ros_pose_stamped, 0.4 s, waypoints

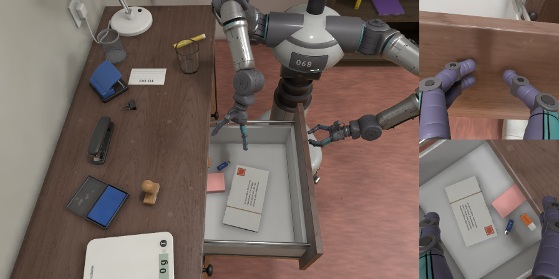R 418 -203 303, 50 -20 -84, -37 -93 0, 83, tips 0 -50 96, 8 49 97, -8 49 97. L 287 46 168, 12 -93 -34, -99 -12 0, 23, tips 0 18 96, 8 -17 97, -8 -17 97. Camera 884 -142 1054, -52 -13 -85, -17 98 -5
right_pose: {position: {x: 0.4178, y: -0.2034, z: 0.3029}, orientation: {x: 0.942, y: -0.181, z: 0.277, w: 0.054}}
right_gripper: {position: 0.0832}
right_thumb: {thumb_x: 0.0000, thumb_y: -0.0503, thumb_z: 0.0962}
right_index: {index_x: 0.0076, index_y: 0.0491, index_z: 0.0971}
right_middle: {middle_x: -0.0076, middle_y: 0.0494, middle_z: 0.0969}
left_pose: {position: {x: 0.2865, y: 0.0464, z: 0.1681}, orientation: {x: 0.613, y: -0.541, z: 0.431, w: 0.381}}
left_gripper: {position: 0.0232}
left_thumb: {thumb_x: 0.0000, thumb_y: 0.0176, thumb_z: 0.0963}
left_index: {index_x: 0.0076, index_y: -0.0169, index_z: 0.0967}
left_middle: {middle_x: -0.0076, middle_y: -0.0169, middle_z: 0.0967}

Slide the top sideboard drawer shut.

right_pose: {position: {x: 0.4177, y: -0.2034, z: 0.3027}, orientation: {x: 0.942, y: -0.181, z: 0.277, w: 0.054}}
right_thumb: {thumb_x: 0.0000, thumb_y: -0.0496, thumb_z: 0.0962}
right_index: {index_x: 0.0076, index_y: 0.0490, index_z: 0.0972}
right_middle: {middle_x: -0.0076, middle_y: 0.0493, middle_z: 0.0969}
left_pose: {position: {x: 0.2916, y: 0.0042, z: 0.1677}, orientation: {x: 0.616, y: -0.534, z: 0.438, w: 0.377}}
left_gripper: {position: 0.0233}
left_index: {index_x: 0.0076, index_y: -0.0169, index_z: 0.0959}
left_middle: {middle_x: -0.0076, middle_y: -0.0169, middle_z: 0.0959}
